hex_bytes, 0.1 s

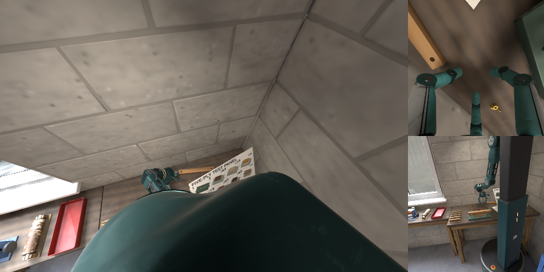R -223 910 245, 0 100 -3, -73 -2 -68, 61, tips 0 -39 153, 34 19 153, -34 19 153. Base. Camera 968, 0 83 55, 100 0 0

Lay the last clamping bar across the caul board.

83C6CE7F07FE818838961800800800800800800800800800800800800
